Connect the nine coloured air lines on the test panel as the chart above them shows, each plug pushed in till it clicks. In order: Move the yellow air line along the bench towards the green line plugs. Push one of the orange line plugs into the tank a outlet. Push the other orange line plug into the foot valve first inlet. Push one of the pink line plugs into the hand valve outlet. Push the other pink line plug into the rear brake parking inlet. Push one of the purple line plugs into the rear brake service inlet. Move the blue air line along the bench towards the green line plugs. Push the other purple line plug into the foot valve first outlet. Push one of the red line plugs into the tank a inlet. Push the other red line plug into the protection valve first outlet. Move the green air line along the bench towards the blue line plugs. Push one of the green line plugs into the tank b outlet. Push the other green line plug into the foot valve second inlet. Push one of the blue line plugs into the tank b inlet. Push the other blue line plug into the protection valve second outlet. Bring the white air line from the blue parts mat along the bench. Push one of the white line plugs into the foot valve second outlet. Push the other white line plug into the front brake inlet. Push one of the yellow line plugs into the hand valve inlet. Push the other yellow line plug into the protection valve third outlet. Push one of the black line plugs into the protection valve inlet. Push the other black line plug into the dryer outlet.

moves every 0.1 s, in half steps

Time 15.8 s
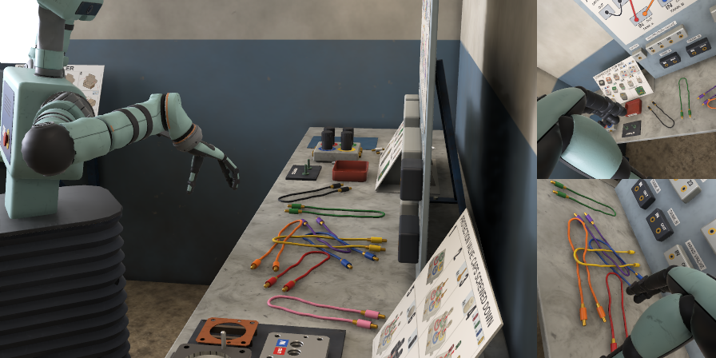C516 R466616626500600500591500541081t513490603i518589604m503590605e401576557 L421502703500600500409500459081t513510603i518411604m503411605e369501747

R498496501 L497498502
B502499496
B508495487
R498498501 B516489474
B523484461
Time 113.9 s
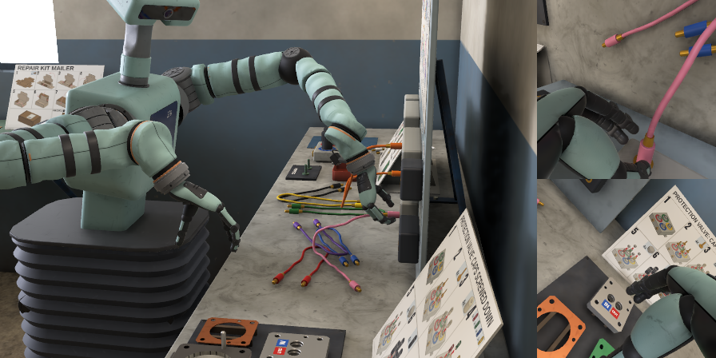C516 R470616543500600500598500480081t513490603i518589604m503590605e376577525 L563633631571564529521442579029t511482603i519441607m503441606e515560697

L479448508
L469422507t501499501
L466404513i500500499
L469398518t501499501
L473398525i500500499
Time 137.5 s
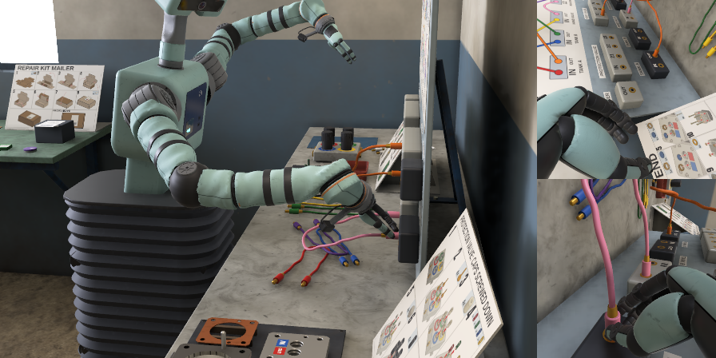C516 R559634599570571494509501600005t515531604i519551606m503547605e459605593 L561571811561579509484500599027t512480604i518441605m503441606e467556846

R504504495
R499504498
R494502501
R492502502
R493502504
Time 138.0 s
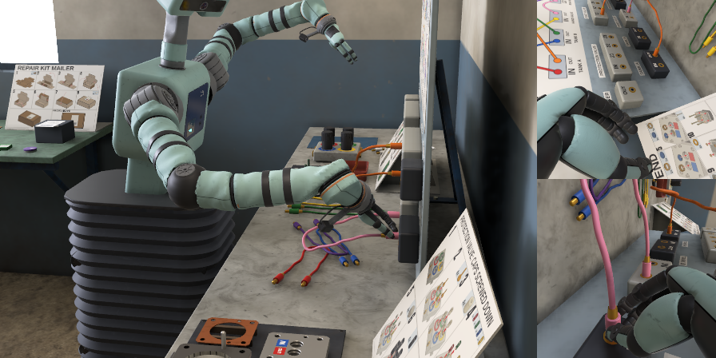C516 R559634599570571493509501600005t514531604i519551606m503547605e458606593 L562571810560579510484500599027t512480604i518441605m503441606e467556846

hold
R494500501
hold
R498496501500500500500
hold
hold
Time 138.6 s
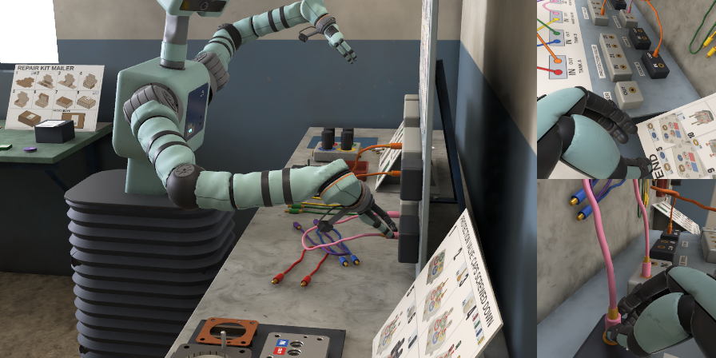C516 R559634599570571493510501600005t513531604i518551606m503547605e457606593 L562571810560579510484500599027t512480604i518441605m503441606e467556846

hold
Rt505531483i498476488m501488494
Rt502514495i499489497m500495498
Rt500499500i500501500m500501500
Rt500499500
Rt500499500i500501500m500502500
Rt500499499i500502499m500503500
Rt500497499i500504499m500506500
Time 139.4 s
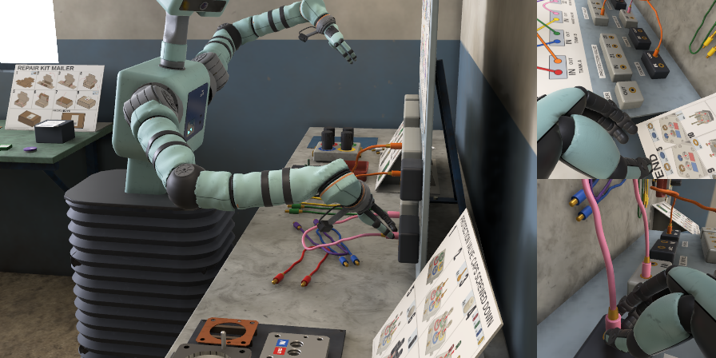C516 R559634600570571493510501600011t513528604i518553606m503549606e457606593 L562571810561579510484500599027t512480604i518441605m503441606e467556846

Rt500490500i500508499m500511500
Ri499506500
Rt500494501i499503500
Rt500499501m501502500
hold
Rt500501500i500499500
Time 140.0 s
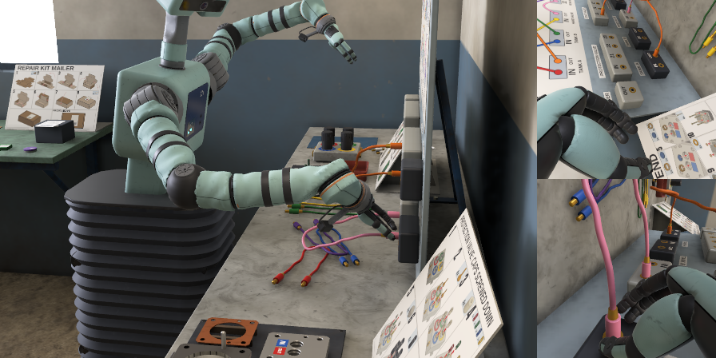C516 R559634600570571493510500600028t513519605i518560606m504559606e457606593 L562571810560579510484500599027t512480604i518441605m503441606e467556846

R490488499500502500500
R480476498499504503500
R470452501499508503500
R465424507501512502500
R464406514502516503500
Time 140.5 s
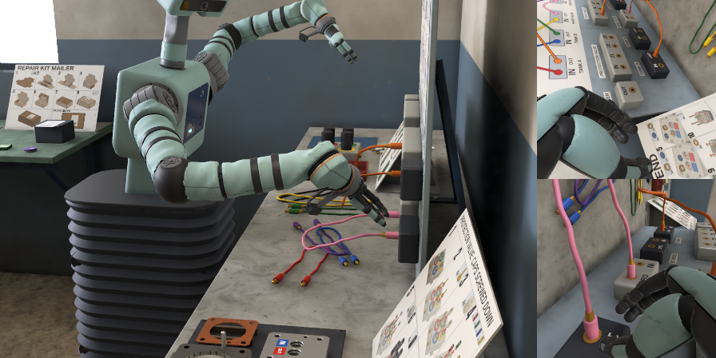C516 R554626599568572489515501599027t513520605i518559606m504559606e450600588 L562571810560579510484500599027t512480604i518441605m503441606e467556846

R466400518503516505500
R467398519503516505500
R468396517502516503500
R463398508502516503500
R455402499503516505500e465424495
